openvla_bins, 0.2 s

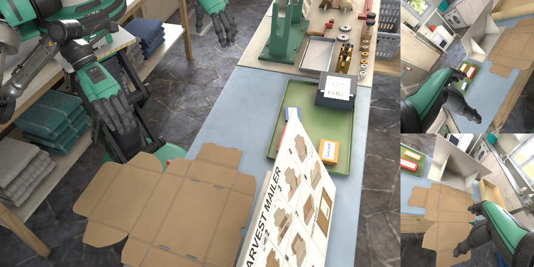R -207 -52 805, 9 68 73, 64 52 -56, 96, tips 15 -12 123, 21 106 124, 4 106 125, -13 107 122, -28 104 102. L 33 -287 933, 9 68 73, -64 -52 56, 96, tips 15 12 123, 21 -106 124, 4 -106 125, -12 -107 122, -28 -104 102. Base. Camera 784, -9 -68 -73

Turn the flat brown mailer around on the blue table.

128 128 128 128 128 128 255 128 128 128 128 128 128 128 128 128 128 128 128 128 128 128 128 128 128 128 128 128 255 128 128 128 128 128 128 128 128 128 128 128 128 128 128 128 119 104 152
